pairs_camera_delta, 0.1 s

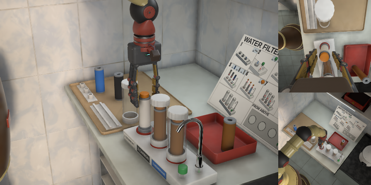R 18 15 1180, 1 91 42, 92 -18 36, 56. Base. Camera 1471, -1 -91 -42

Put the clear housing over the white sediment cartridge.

position x=-1 y=-30 z=-14 | base forward=+0 left=+0 turn_left=+0.0
